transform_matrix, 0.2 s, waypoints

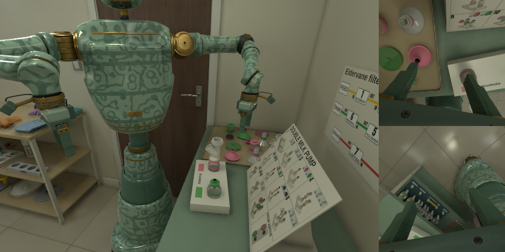R 420 -199 1090, 1 3 -100, -87 -49 -3, 80. L 299 458 1024, -2 -1 -100, 67 -74 0, 72. Base. Camera 976 12 1366, -88 25 -40, 27 96 0
right matrix: 0.491 -0.871 0.012 0.420 -0.871 -0.491 0.031 -0.199 -0.021 -0.026 -0.999 1.090; gripper: 0.080
left matrix: 0.745 0.667 -0.017 0.299 0.667 -0.745 -0.012 0.458 -0.021 -0.003 -1.000 1.024; gripper: 0.072
base: 0.000 0.000 0.000

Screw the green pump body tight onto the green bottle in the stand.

right matrix: 0.491 -0.871 0.012 0.420 -0.871 -0.491 0.030 -0.199 -0.021 -0.025 -0.999 1.090
left matrix: 0.385 0.923 -0.017 0.289 0.923 -0.385 -0.012 0.516 -0.017 -0.011 -1.000 1.012
